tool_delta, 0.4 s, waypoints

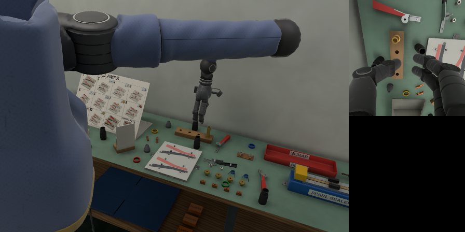R 171 716 1260, -3 100 -6, -37 -7 -93, 24, tips 0 -24 177, 15 23 178, -15 22 178. Base. Camera 863, 3 49 87, 100 -6 0

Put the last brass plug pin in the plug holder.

R542463518501501500499t500500500i500500500m500500500 B500500500
